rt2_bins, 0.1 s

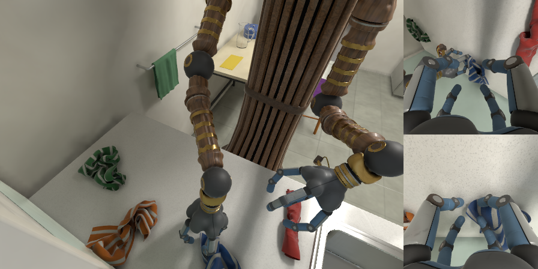R 774 127 937, 26 3 -97, 58 79 18, 51, tips 0 -36 179, 35 0 179, 0 35 179, -35 0 179. L 597 285 1109, 44 -47 -76, -71 33 -62, 79, tips 0 49 179, 50 0 179, 0 -50 179, -49 0 179. Camera 936 250 1701, -53 -40 -75, -61 79 0

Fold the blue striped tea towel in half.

0 128 128 128 128 128 128 201 128 129 128 127 128 128 128 127 128 129 128 128 128 128 128 128 128 128 152 128 128 128 128 128 128 128 128 128 128 128 128
